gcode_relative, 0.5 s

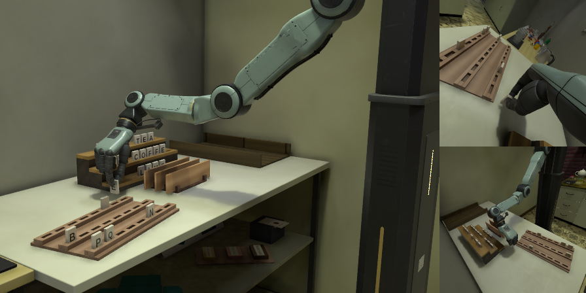R 681 227 64, 0 6 -100, -7 100 6, 0, tips 20 46 148, 22 69 150, 8 54 78, -14 50 70. Base. Camera -456 1198 477, 59 -78 -20, -80 -60 1

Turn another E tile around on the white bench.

G91 G1 X5.7 Y-14.2 Z-14.9 A0.0 B0.0 C3.8 S0.0
